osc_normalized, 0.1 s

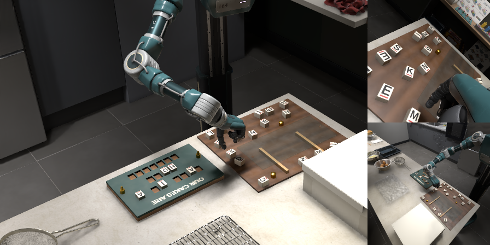R 490 -152 73, 1 0 -100, -38 93 0, 21, tips 15 22 124, 15 72 125, 6 43 74, -10 41 66, -21 40 59. Base. Camera 1990 -694 1268, -80 21 -57, 30 95 -7

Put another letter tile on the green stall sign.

[0.002, 0.002, -0.003, 0.002, 0.001, 0.015, 0.57, 0.000, 0.000, 0.000, 0.000, 0.000, 0.000, 0.000, 0.000, 0.000, 0.000, 0.000, 0.000, 0.000, 0.000, 0.000, 0.000, 0.000, 0.000]
